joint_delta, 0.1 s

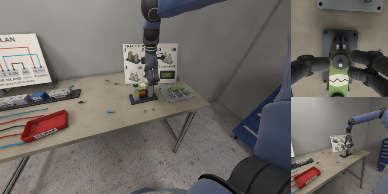R joints 140 35 -124 120 -69 34 -14, 637 -178 114, -1 0 -100, -100 -5 1, 28, tips 0 -26 158, 15 25 160, -15 25 160. Torso joints 458. Base. Head -14 40. Camera 138 -26 433, 74 -18 -65, -24 -97 0

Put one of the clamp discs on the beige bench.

R496501500506504489506490t500506500i500496500m500496500 B500500500
